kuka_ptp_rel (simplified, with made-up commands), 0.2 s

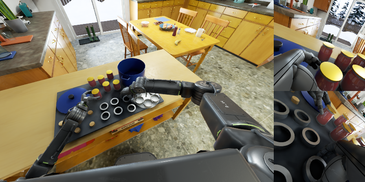R joints 66 28 -89 95 59 -45 14, 501 18 29, 0 0 -100, 52 85 0, 55, tips 13 7 105, 20 75 106, 5 74 105, -8 34 55, -18 33 50. L joints -3 35 -17 114 -6 -41 114, 539 232 62, 65 -57 -50, -66 -75 0, 66, tips 13 0 104, 20 -79 105, 5 -78 105, -8 -34 55, -17 -32 50. Torso joints 720. Base. Camera 128 -8 583, 61 -8 -79, -12 -99 0

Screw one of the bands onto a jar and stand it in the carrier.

R: PTP_REL {A1 -0.14, A2 -0.03, A3 0.02, A4 -0.04, A5 -0.13, A6 0.04, A7 0.00}
R: GRIP(47.7)
R: SET_thumb({thumb_x 0.0, thumb_y 3.4, thumb_z 0.0})
R: SET_index({index_x 0.0, index_y -2.8, index_z 0.0})
R: SET_middle({middle_x 0.0, middle_y -2.6, middle_z 0.0})
R: SET_little({little_x -1.0, little_y 0.0, little_z 0.9})
L: PTP_REL {A1 0.56, A2 -1.10, A3 -0.46, A4 -1.86, A5 -0.87, A6 1.09, A7 -0.04}
L: GRIP(55.5)
L: SET_thumb({thumb_x 0.0, thumb_y -0.4, thumb_z 0.0})
L: SET_index({index_x 0.0, index_y -0.5, index_z 0.0})
L: SET_middle({middle_x 0.0, middle_y -0.5, middle_z 0.0})
